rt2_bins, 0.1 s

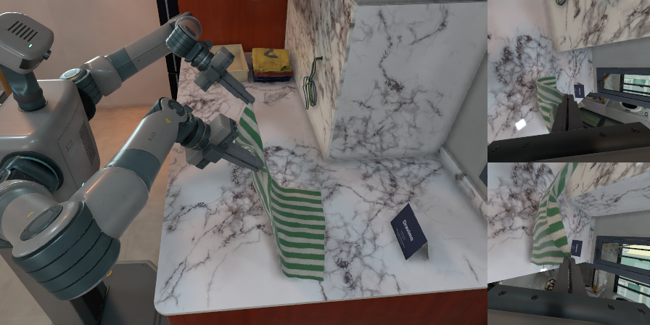R 608 -149 369, 73 17 -66, 67 -1 74, 4. L 610 147 368, 73 -18 -66, 67 0 74, 2. Base. Camera 548 -807 959, 3 75 -66, 100 -5 -1

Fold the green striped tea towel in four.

0 127 124 126 128 130 128 245 126 128 130 128 130 126 255 128 128 128
